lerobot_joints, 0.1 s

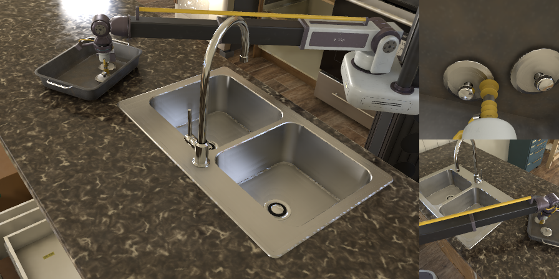R joints -16 93 307 305 0 -93 0, 1098 296 186, 0 0 -100, 27 -96 0, 40. Torso joints 563. Camera 540 1726 1056, 8 -78 -62, -99 -14 5
{"j1.pos": -15.8, "j2.pos": 93.2, "j3.pos": 306.8, "j4.pos": 305.0, "j5.pos": 0.1, "j6.pos": -93.4, "j7.pos": -0.2, "grip.pos": 100, "t1.pos": 562.8}

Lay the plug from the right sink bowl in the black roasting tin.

{"j1.pos": -15.6, "j2.pos": 94.7, "j3.pos": 307.2, "j4.pos": 305.3, "j5.pos": 0.1, "j6.pos": -94.9, "j7.pos": -0.4, "grip.pos": 100, "t1.pos": 562.9}
